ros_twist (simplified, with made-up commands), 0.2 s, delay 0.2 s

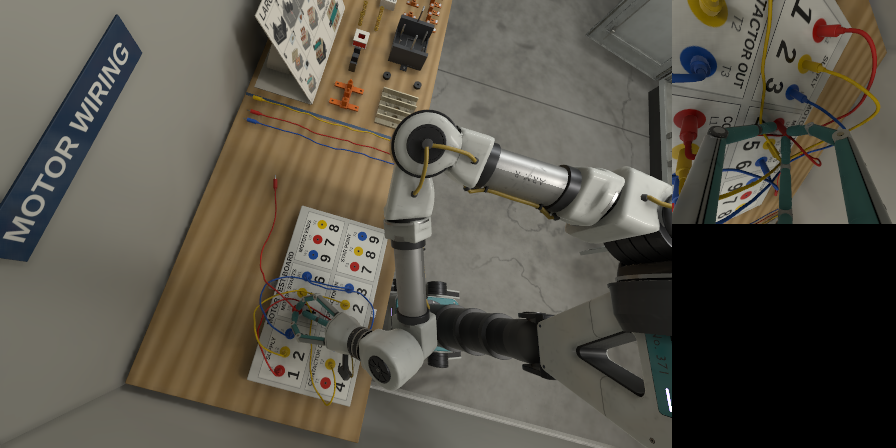R 561 -31 69, 57 -20 -79, 75 -27 61, 14, tips 0 -19 199, 8 7 197, -7 7 196. Base. Camera 565 -60 847, -10 -25 -96, -99 -7 12

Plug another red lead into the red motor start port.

twist: {linear: {x: 0.000, y: 0.000, z: 0.002}, angular: {x: 0.00, y: 0.00, z: 0.00}}
gripper: {position: 0.000}
thumb: {thumb_x: 0.000, thumb_y: 0.000, thumb_z: 0.000}
index: {index_x: 0.000, index_y: -0.010, index_z: -0.002}
middle: {middle_x: -0.001, middle_y: -0.012, middle_z: -0.001}
cmd_vel: {linear: {x: 0.000, y: 0.000}, angular: {z: 0.00}}
